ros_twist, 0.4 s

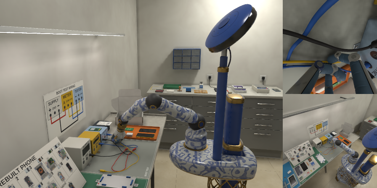R 636 -74 0, 32 -32 -89, 66 -60 45, 14, tips 0 28 103, 7 -2 128, -9 1 130. Base. Camera 115 1413 771, 21 -95 -24, -98 -21 -2

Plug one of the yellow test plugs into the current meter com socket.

twist: {linear: {x: 0.000, y: 0.000, z: 0.000}, angular: {x: 0.00, y: 0.00, z: 0.00}}
gripper: {position: 0.013}
thumb: {thumb_x: 0.000, thumb_y: 0.000, thumb_z: -0.002}
index: {index_x: 0.000, index_y: 0.005, index_z: 0.002}
middle: {middle_x: 0.000, middle_y: 0.000, middle_z: 0.000}
cmd_vel: {linear: {x: 0.000, y: 0.000}, angular: {z: 0.000}}
